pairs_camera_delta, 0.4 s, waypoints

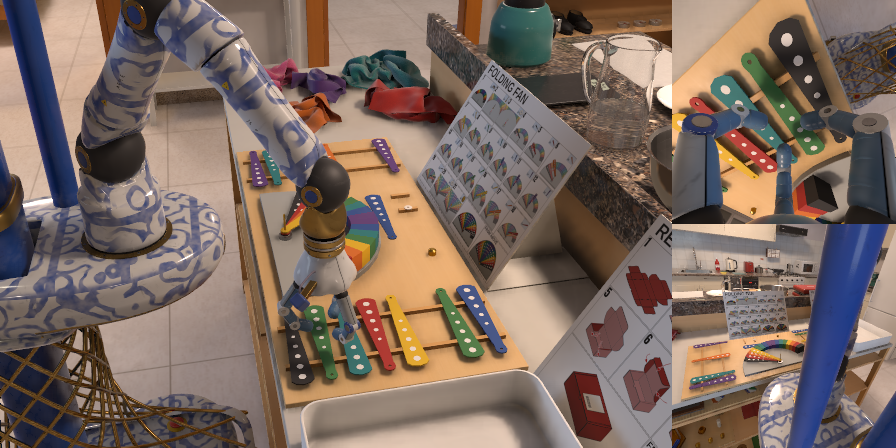R -15 160 1130, 1 85 53, -61 -41 67, 40, tips 0 -28 132, 24 14 132, -24 14 132. Base. Camera 1573, -2 -85 -52

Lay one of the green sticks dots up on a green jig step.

position x=+2 y=+27 z=+13 rotation rx=-0.6 ry=+0.2 rz=-0.2 grip=+1 thumb thumb_x=+0 thumb_y=+0 thumb_z=+0 index index_x=+0 index_y=+0 index_z=+0 middle middle_x=+0 middle_y=+0 middle_z=+0 | base forward=+0 left=+0 turn_left=+0.0
